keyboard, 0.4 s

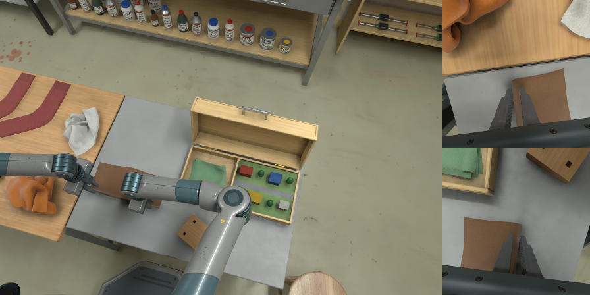R -284 1238 296, 0 100 0, -25 0 -97, 16. L -521 1236 361, 0 100 0, 26 0 97, 17. Base. Camera 1265, 0 92 40, 100 0 0

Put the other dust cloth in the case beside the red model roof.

R> a11 r33 s14 q3 z19 L> a8 r12 s22 q1 z9
